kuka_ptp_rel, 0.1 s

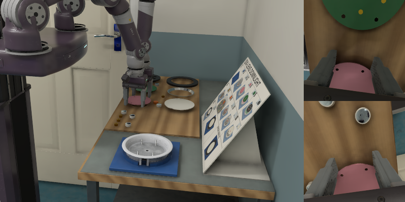R joints -55 59 29 63 0 28 -30, 322 183 33, -1 0 -100, -99 10 1, 62. L joints 22 46 36 102 -2 -3 -117, 335 303 33, 0 0 -100, 99 -10 0, 62. Torso joints 808. Base. Camera 527 -1125 553, -9 93 -36, 99 11 4

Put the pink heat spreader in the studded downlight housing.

R: PTP_REL {A1 -0.05, A2 0.38, A3 -0.30, A4 -0.44, A5 0.02, A6 0.38, A7 0.04}
R: GRIP(62.0)
L: PTP_REL {A1 -0.35, A2 -0.21, A3 0.49, A4 -0.28, A5 0.19, A6 0.01, A7 0.16}
L: GRIP(61.8)
